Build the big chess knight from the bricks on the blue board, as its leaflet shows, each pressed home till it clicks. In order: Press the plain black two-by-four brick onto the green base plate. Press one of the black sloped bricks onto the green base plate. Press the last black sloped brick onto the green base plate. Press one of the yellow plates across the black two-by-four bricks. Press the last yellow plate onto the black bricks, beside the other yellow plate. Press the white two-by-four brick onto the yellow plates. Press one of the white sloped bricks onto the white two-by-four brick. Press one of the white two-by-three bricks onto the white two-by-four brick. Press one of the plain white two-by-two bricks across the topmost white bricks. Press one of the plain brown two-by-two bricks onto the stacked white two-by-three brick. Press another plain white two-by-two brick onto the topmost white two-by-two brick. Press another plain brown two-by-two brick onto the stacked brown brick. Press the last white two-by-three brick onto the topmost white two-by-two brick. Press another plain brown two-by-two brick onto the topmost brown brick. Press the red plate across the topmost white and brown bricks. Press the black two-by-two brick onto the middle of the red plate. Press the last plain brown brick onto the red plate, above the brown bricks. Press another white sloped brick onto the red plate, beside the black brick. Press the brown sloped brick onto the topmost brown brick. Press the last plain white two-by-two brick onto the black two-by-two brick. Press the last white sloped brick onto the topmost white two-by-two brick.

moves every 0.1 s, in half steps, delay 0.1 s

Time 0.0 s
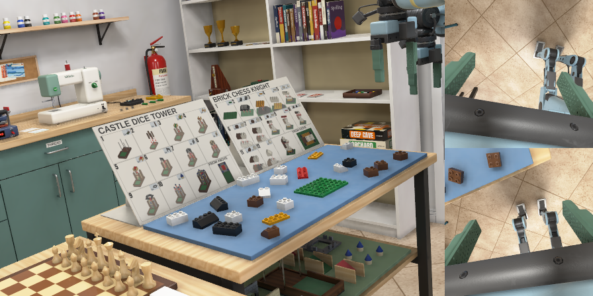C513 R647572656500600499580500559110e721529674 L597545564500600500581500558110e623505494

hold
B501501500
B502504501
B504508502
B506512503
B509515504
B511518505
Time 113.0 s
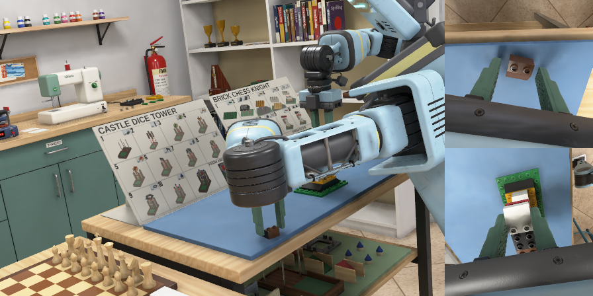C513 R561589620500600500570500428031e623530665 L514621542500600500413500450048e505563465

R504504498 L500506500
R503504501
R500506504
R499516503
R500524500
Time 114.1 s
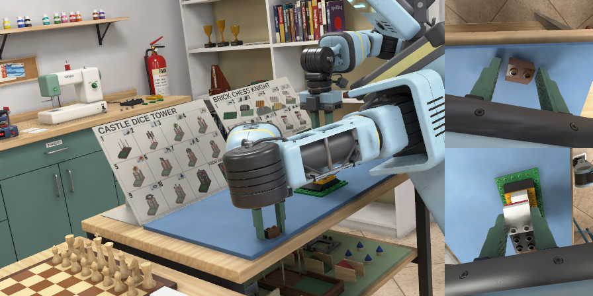C513 R561590620500600500570500428031e623531666 L514622542500600500413500450048e505563465

hold
R500504500500500500517 L500500500500500500460
L500500500500500500460
L500500500500500500461
hold
R500486500 L502488504500498500500
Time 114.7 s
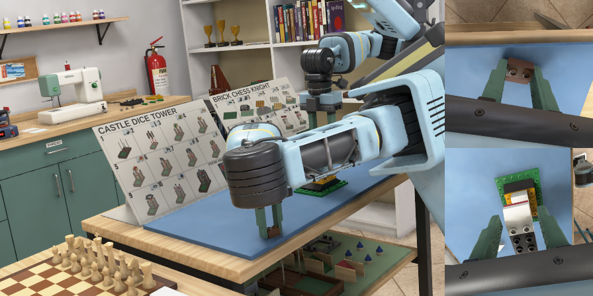C513 R561590620500600500570500428048e623531666 L514622542500600500413500450031e505563465

R500464500 L505466511500494500500
R489454520500498500500 L515450528500478500500
R469462553500494500500 L527442556500454500500e464488566
R453488580500490500500 L535440574500440500500e456484594
R446520590500488500500 L538442581499438498500e459484604
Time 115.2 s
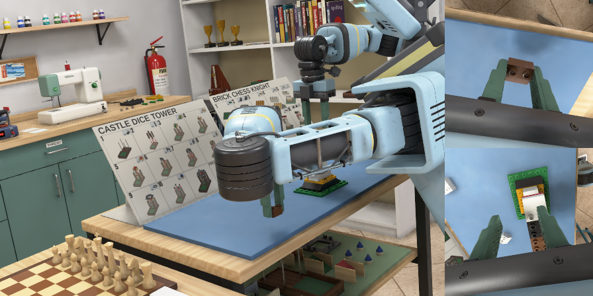C513 R557581627499600500572500431048e624529665 L518611550499600500428500430031e501562473

R446542590502488499500 L540446581499436498500e467478607
R447552587502488499500 L542446580500434500500
R449562582500488500500 L545448581500436500500
R450570579500488500500 L546450583500436500500
R455574575503488501500 L546452583502436499500
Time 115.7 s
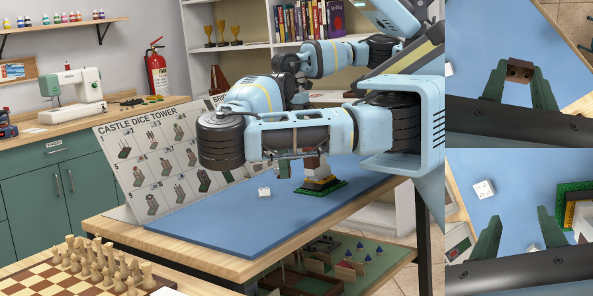C513 R542595651501600499579499439048e618539666 L529596572500600499480499402031e493555503

R461582565503488501500 L545454581502436499500e512460602
R470574546501492502500 L547454580500436500500
R483560525501496502500 L549456581500436500500
R491538510 L551462585502436499500e536454591
R497516503 L551466585502434499500
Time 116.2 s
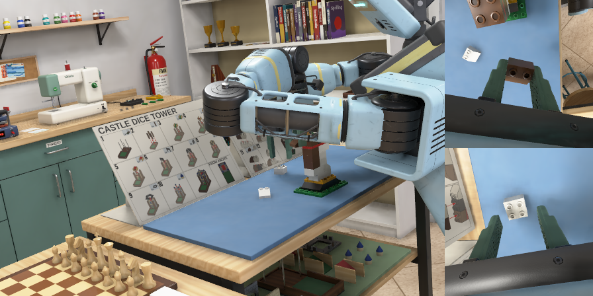C513 R534613663501600500584499445048e611551663 L542583595500600499540499408031e497545532

L545480572500446500500
L534504551501468502500
R500502500500498500500 L517518529503484501500
L505512511502494499500
hold
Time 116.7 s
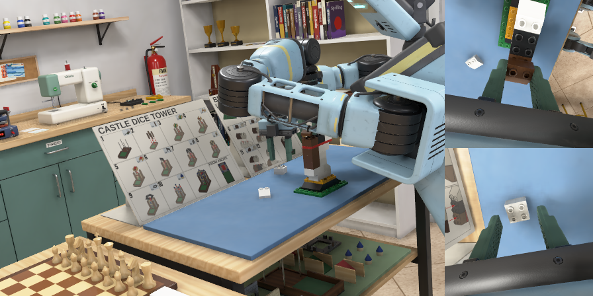C513 R534614664500600500584500446048e611553663 L551582610500600500569500427031e505539549

hold
hold
R495520498e493502494 L499506498
R492542497500498500500 L500510496
R494544496 L500508500500498500500
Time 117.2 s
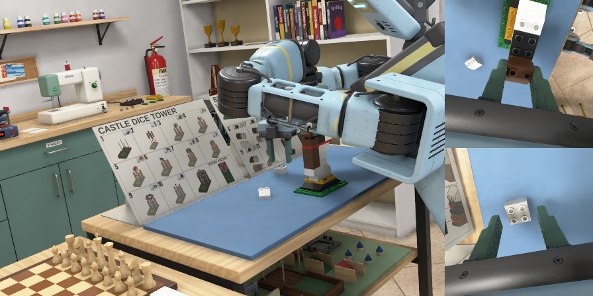C513 R533617663500600500584500446048e610553662 L551583609500600500569500427031e505539549

R497534499 L502502505
R498518501 L501502506
R501508502 L495502502
L497504497
L502504495
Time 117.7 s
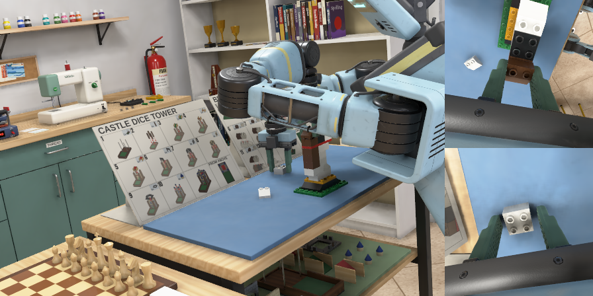C513 R533623663500600500585500447048e609557661 L551583610500600500569500428031e505540549

L501514497
L500524500
L500522500
L500518500
L500510500
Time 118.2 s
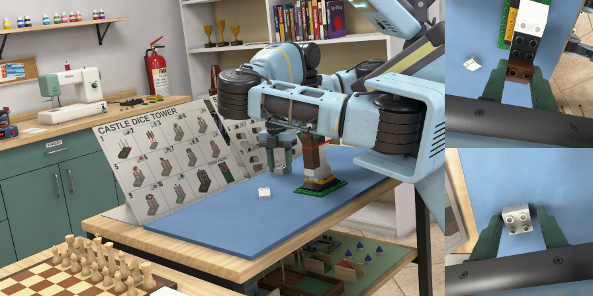C513 R533623663500600500585500447048e609557662 L551584609500600501569501428031e504540549

L500502500
hold
hold
R500500500500500500460 L500502500500500500517
R500500500500500500460
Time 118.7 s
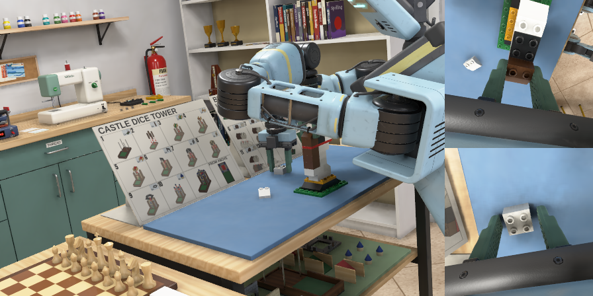C513 R533623663500600500585500447048e609557662 L551584609500600500569500428031e504540549

R500500500500500500460
R500500500500500500469
L500494500500502500500
L500472500
L496452500500508500500
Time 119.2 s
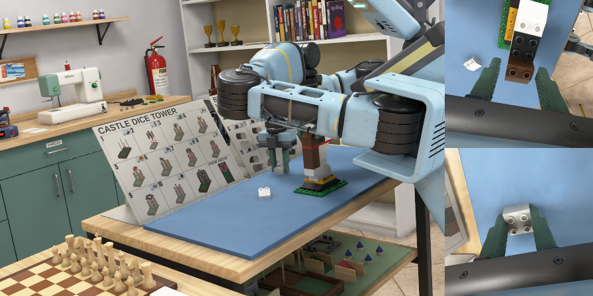C513 R533623663500600500585500447031e609557662 L551583609500600500569500427048e504540549

L479460496500530500500
L462480493500552500500e489502481
L452504491500562500500e482516475
R498498501 L450518491500564500500e483522477
R500488500 L453526493498564501500
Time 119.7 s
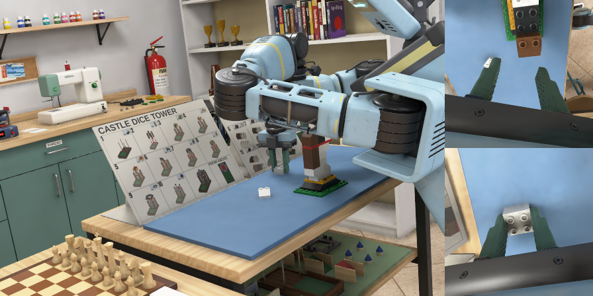C513 R533623663500600500585500447031e609557662 L542578608500600500535500407048e503540545

R503476497 L453530493500564500500
R505456487500502500500 L455530492501564502500
R512448473500504500500 L457534491501564502500
R518440461500506500500 L457534493500566500500e486526473
R523440453500508500500 L457534493500566500500e489518476
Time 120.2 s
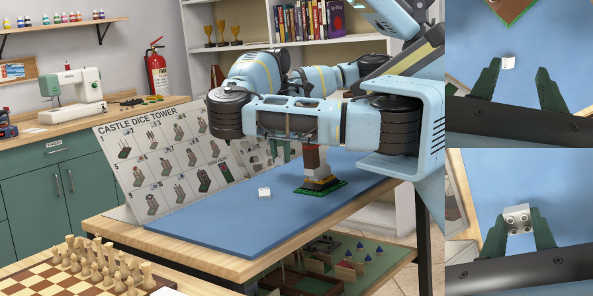C513 R535613659500600500583500445031e611552663 L530586606500600500475500403048e498548538

R527442447500510500500 L459534492500564500500
R528446444499510498500 L459536492500564500500
R527448442499508498500 L460536494500564500500
R527448442499508498500 L460536494501564502500
R529448441498508501500 L460536494501564502500
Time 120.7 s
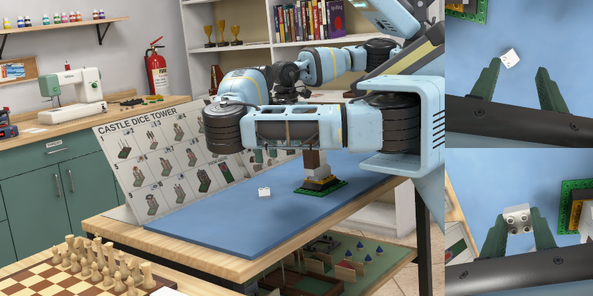C513 R542598644500600501579501438031e616541665 L519596604500600500424500435048e496555532

R529450441498508501500 L462538493500566500500
R530452439499508498500 L462538493500564500500e495514478
R529454437499508498500 L463538495500562500500
R530454434500508500500 L467538495500548500500
R531458436500508500500 L476536495500532500500
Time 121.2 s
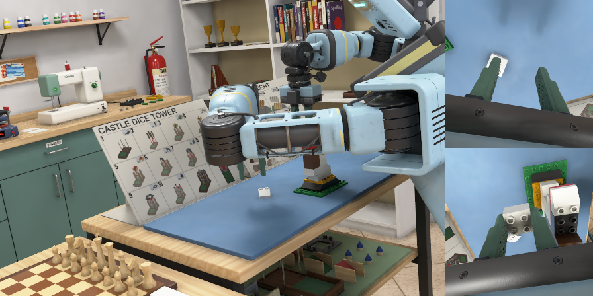C513 R550584628500600500573500432031e619532663 L508606602500600500401500488048e494560527

R529468441500506500500e502468484 L486520498501516502500
R524480450499506498500e501476487 L495506498
R514498468e499490494
R507514486
R501526497
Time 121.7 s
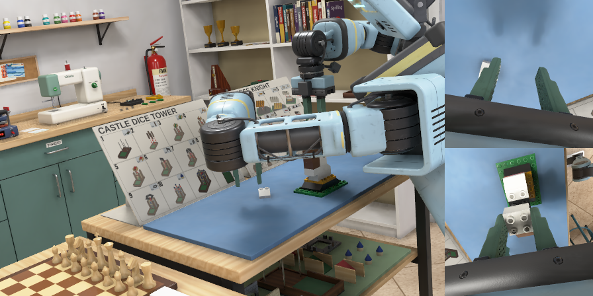C513 R556579615500600501570500428031e619525660 L506610601500600500400500499048e494563526

R500524500
R500514500
hold
hold
hold
R497504499
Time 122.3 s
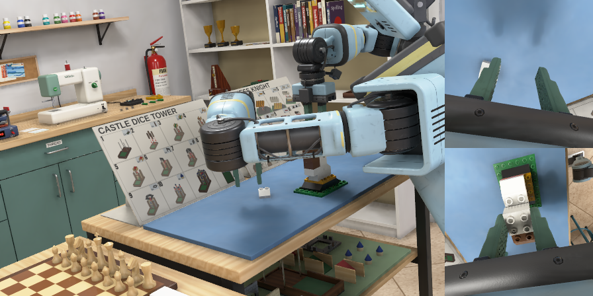C513 R556583615501600500570500429031e618527661 L506610601500600500400500499048e494563526

R496508500
R497508497
R497504493
R499504494
R504502498
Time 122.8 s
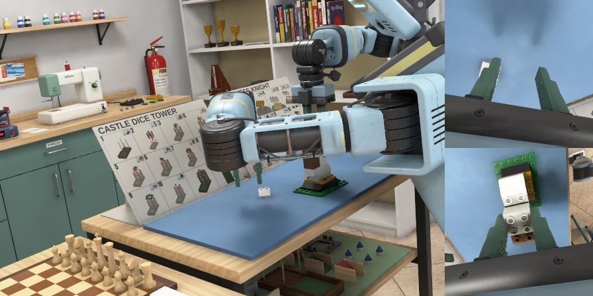C513 R556584614501600501570500429031e617528660 L506610602500600500400500499048e494563526

R503502503498500501500
R501504506
R499514503
R500524500
R500522500
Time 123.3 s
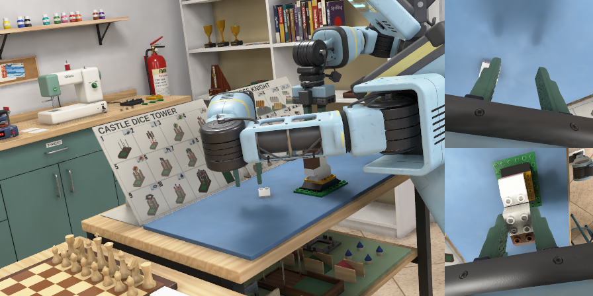C513 R556585615500600500570500428031e618528661 L506610601500600500400500499048e494563526

R500518500
R500510500
R500504500
R500502500
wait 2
R500502500500500500516
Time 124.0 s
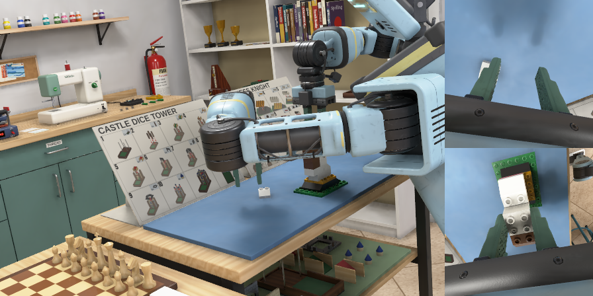C513 R556585615500600500570500428031e618529661 L506610601500600500400500499048e494563526

hold
hold
hold
R500488500 L508500508500502500500
R503466501 L520502520500504500500
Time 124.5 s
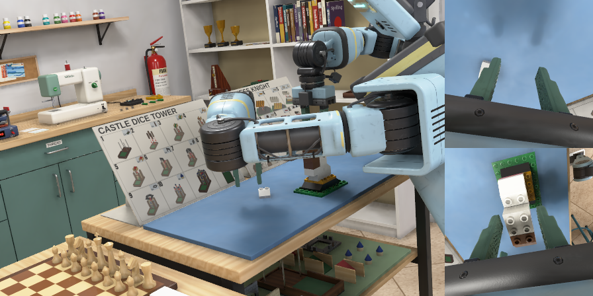C513 R556585614500600500570500428047e618529661 L506610602500600500400500499048e494563526

R520458520 L534504533500506500500
R551468552 L546508543500506500500
R575482574e587496549 L543512542500506500500e513500544
R581488580e598500548 L529516531
R580492576e598508544 L513512514
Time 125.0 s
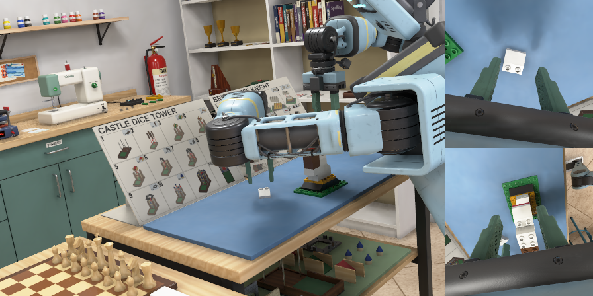C513 R568577627500600500570500428047e630526667 L515612611500600500400500504048e496563536

R580494576e598516538 L503508503
R578498577e596518529
R577502575
R563504562
R543508542
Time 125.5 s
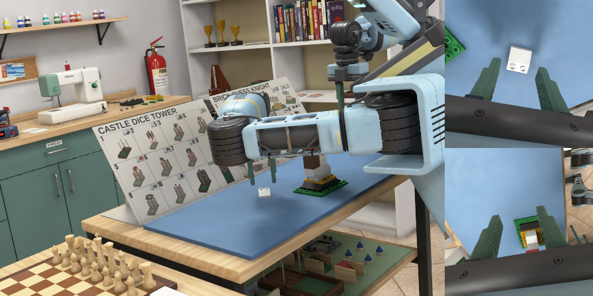C513 R589576647499600500570500428047e657531677 L516613612500600500400500504048e497564537

R523508523 L500500500
hold
R501502502
hold
hold
L498520501500502500500
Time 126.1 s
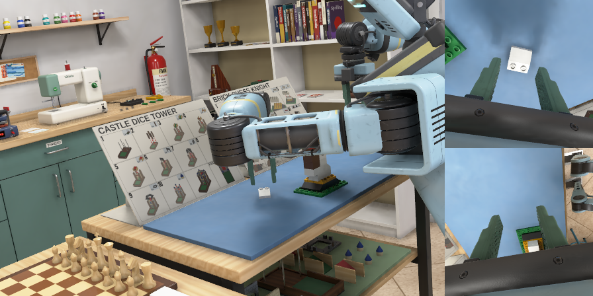C513 R593577652500600500570500429047e665534679 L516613612500600500400500504048e497564538

L499540503
L499544503
L498534501
L500518500
hold
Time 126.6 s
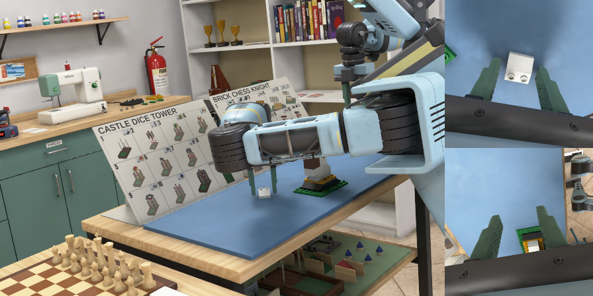C513 R593577652500600500570500428047e664534679 L516621613500600500400500505048e497568538

hold
L500500500500500500460
L500500500500500500460
L500500500500500500460
L500500500500500500469
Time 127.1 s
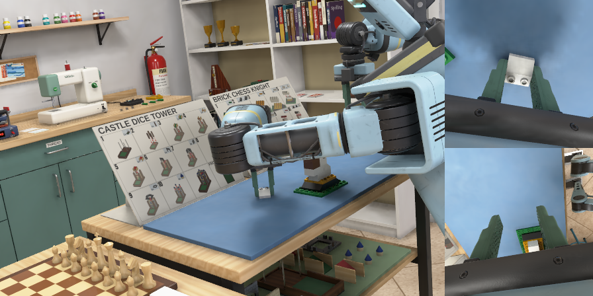C513 R593577652500600500570500428047e664534679 L516622613500600500400500505031e498568538

L500496500
L500476500500492500500
L500454500500482500500
L503442501500464500500
L506438499500446500500
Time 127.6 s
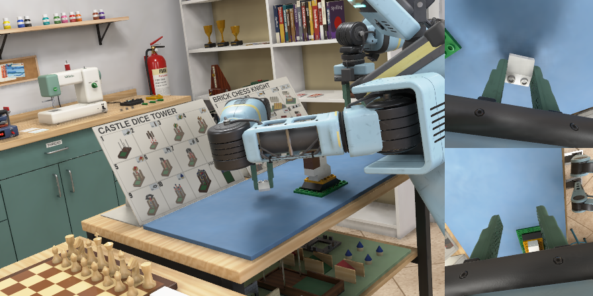C513 R593577652500600500570500428047e664534679 L516615613500600500400500495031e497566538

L509438500500436500500e501466508
L512438501500434500500e502464510
L516438502500434500500e503466507
L520440500499436498500
L524442500499436498500
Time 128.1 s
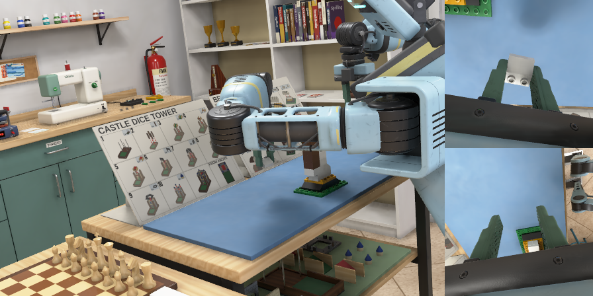C513 R593577652500600500570500428047e664534679 L519598613500600501421500439031e498558539

L529446500500434500500e508464512
L534446502500434500500e509444509
L538450503500436500500e513448514
L543454503500436500500e515456515
Re502498499 L545456502500434500500
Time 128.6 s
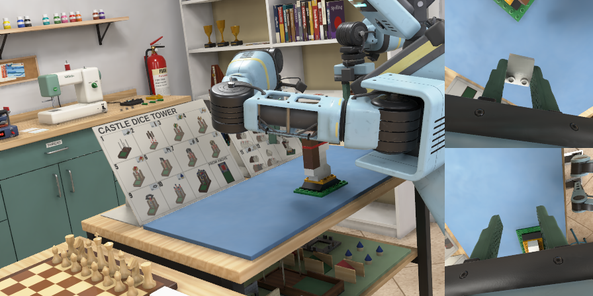C513 R593577652500600500570500428047e664533679 L528584613500600500470500405031e500546543

L550462500499434498500
L554462502500436500500
L556478503499434498500
L559480504500434500500
L562488501500434500500
